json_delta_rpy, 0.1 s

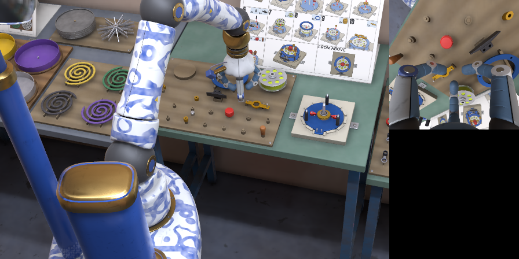R 493 -233 55, 0 0 -100, 100 3 0, 32, tips 0 -24 133, 21 12 132, -21 12 132. Base. Camera -878 -301 1317, 69 11 -71, 5 -99 -10

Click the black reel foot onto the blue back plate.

{"arm": {"position": {"x": 7.4, "y": 15.7, "z": -1.8}, "rotation": {"roll": 0.2, "pitch": 0.0, "yaw": -3.5}}}
